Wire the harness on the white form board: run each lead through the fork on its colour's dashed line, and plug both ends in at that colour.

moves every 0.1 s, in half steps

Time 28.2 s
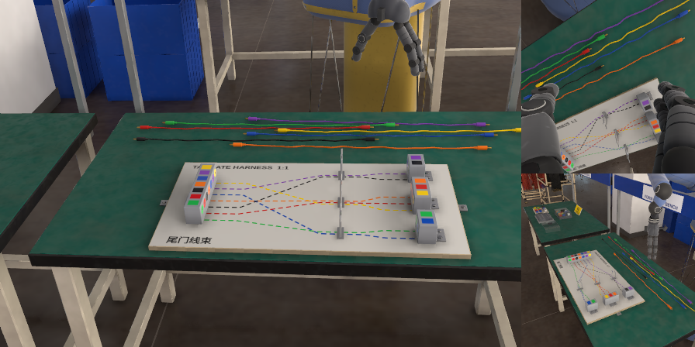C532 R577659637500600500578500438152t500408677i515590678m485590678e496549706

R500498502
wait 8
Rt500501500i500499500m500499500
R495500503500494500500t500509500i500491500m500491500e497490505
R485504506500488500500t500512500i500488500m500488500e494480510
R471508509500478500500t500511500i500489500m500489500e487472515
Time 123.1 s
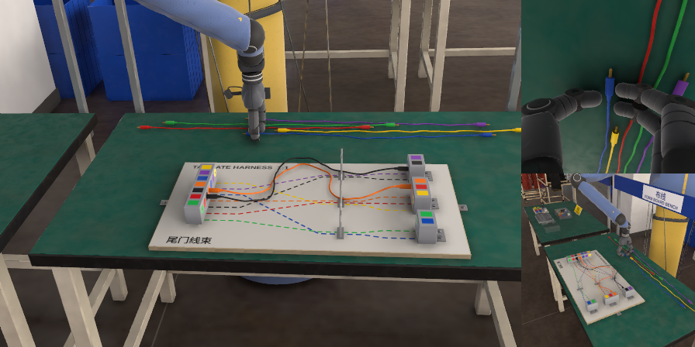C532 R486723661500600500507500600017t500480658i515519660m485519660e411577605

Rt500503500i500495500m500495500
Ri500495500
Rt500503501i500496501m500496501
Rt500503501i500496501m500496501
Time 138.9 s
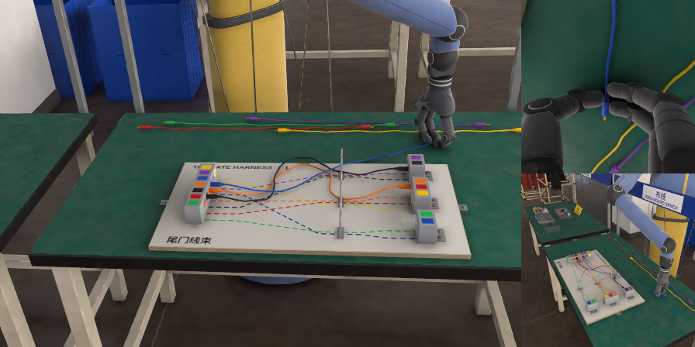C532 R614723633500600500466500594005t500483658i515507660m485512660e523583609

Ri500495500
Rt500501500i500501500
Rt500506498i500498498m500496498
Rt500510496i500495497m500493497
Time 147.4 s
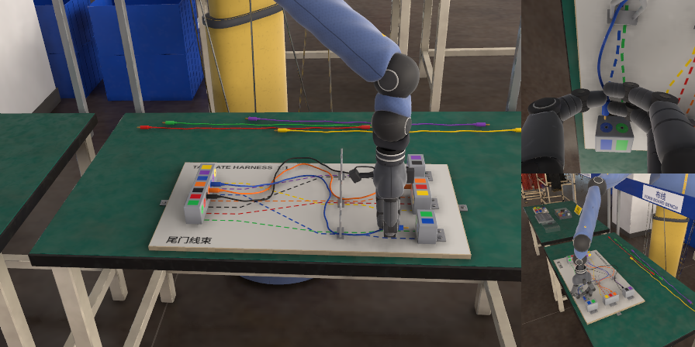C532 R561713523503600500514500599000t500487660i515503660m485510661e493574596

R504496503t500511493i500493495m500490495
R517496504500496500500
R525496505498494500500
R523496505498496500500
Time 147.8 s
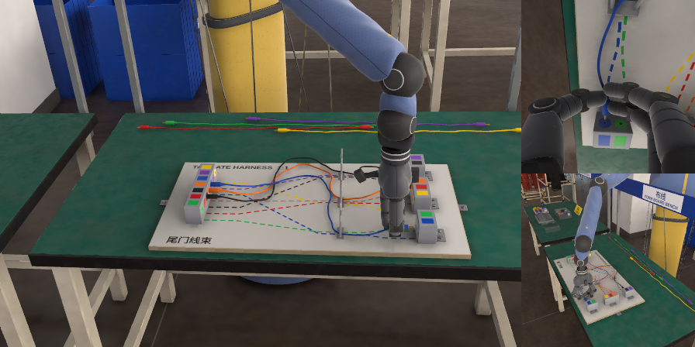C532 R563713523503600500512500599000t500486660i515503660m485510661e496574597

R516496502
R516496502
R517496504
R513494504t500513492i500491495m500489494
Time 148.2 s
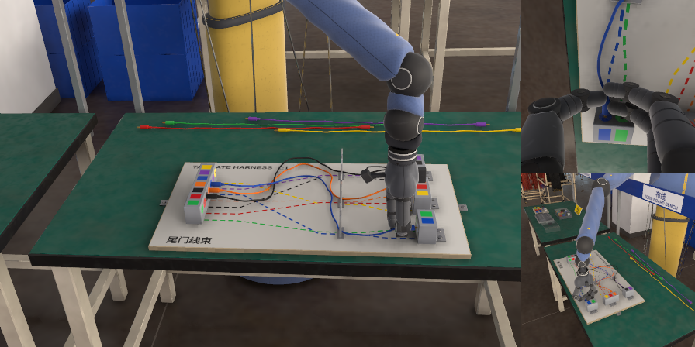C532 R567713523503600499511501599000t500486660i515503660m485510661e501575599

Rt500515490i500489493m500487492
Rt500517488i500488492m500485491
Rt500519487i500487491m500484490
R509494507t500521485i500484489m500482489
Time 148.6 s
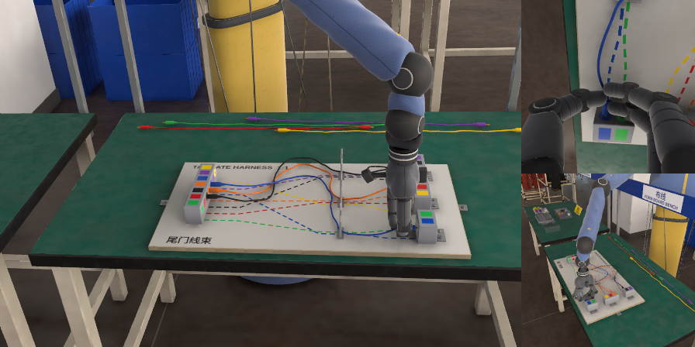C532 R567713523503600499511501599000t500487660i515502660m485510661e501575599

R515494508
R528492511
R542488513
R544486515m500482489
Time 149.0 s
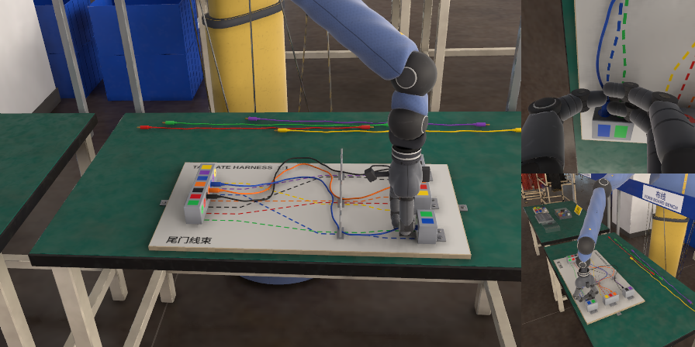C532 R569713523502600499512501599000t500487660i515502660m485509661e504576600

R542486517
hold
Rt500522484
Ri500485489
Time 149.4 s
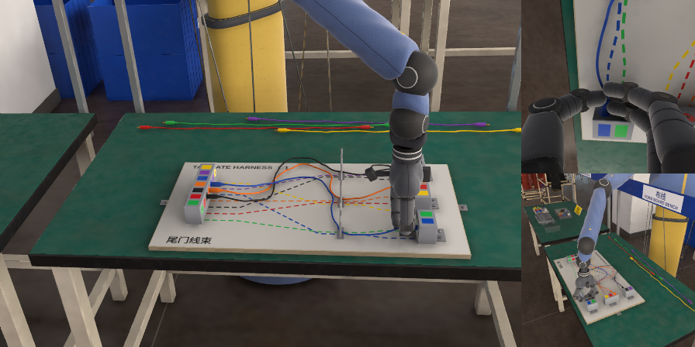C532 R569713523502600499513501599000t500486660i515502660m485509661e504576600

hold
R532488514
R513492508
R501496506
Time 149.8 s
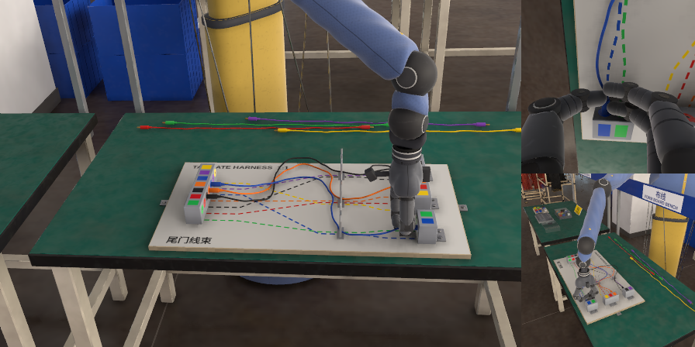C532 R569713523503600499512501599000t500486660i515502660m485509661e503575599

R501496506
hold
hold
Rt500520485i500487490m500484489
